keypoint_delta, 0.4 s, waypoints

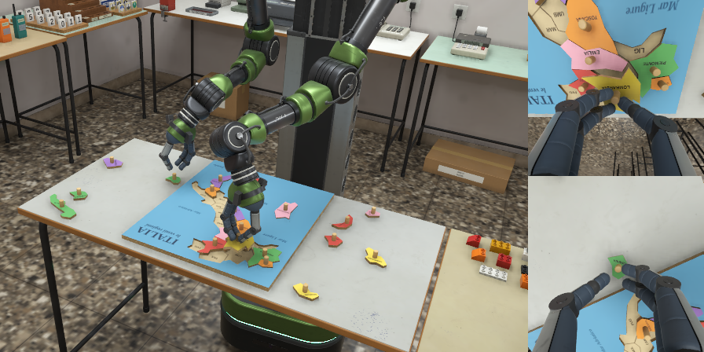R -215 766 1399, -18 98 9, 74 8 66, 16, tips 0 -17 145, 12 16 147, -12 16 147. L -13 754 1044, -12 99 -2, 81 9 -57, 3, tips 0 11 145, 12 -12 147, -12 -7 146. Base. Camera 828, 3 49 87, 100 -6 0

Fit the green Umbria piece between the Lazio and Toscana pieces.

R501508500498500497504500503t500501500i500500500m500500500 L504514502492499500499500495t500498500i500504499m500500500 B500500500
